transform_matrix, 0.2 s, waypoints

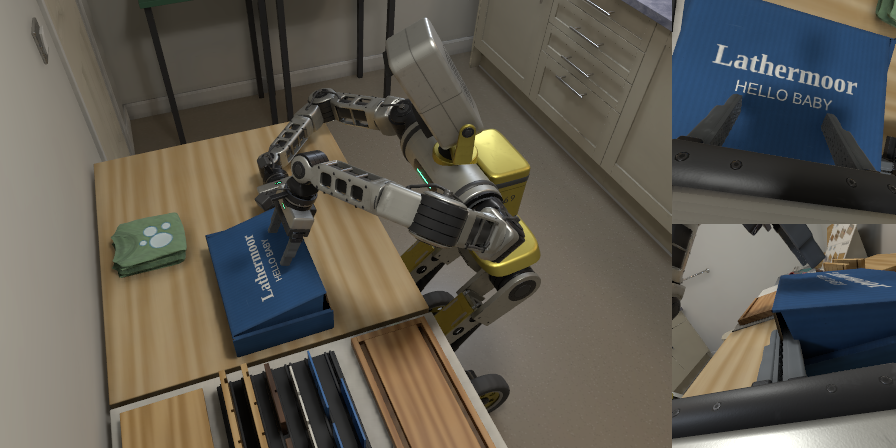R 424 -70 79, 0 100 1, 99 0 -10, 2. L 484 61 141, 39 0 -92, 0 -100 0, 90. Base. Camera 628 894 1052, -22 -66 -71, -94 33 -2
right matrix: 0.104 0.995 0.001 0.424 -0.011 0.000 1.000 -0.070 0.994 -0.104 0.011 0.079; gripper: 0.002
left matrix: 0.922 0.000 0.387 0.484 0.001 -1.000 -0.003 0.061 0.387 0.003 -0.922 0.141; gripper: 0.090
base: 0.000 0.000 0.000

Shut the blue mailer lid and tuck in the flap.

right matrix: 0.099 0.995 0.001 0.424 -0.001 -0.001 1.000 -0.069 0.995 -0.099 0.001 0.078; gripper: 0.000
left matrix: 0.936 0.000 0.353 0.463 0.001 -1.000 -0.001 0.062 0.353 0.002 -0.936 0.133
base: -0.001 0.000 0.000
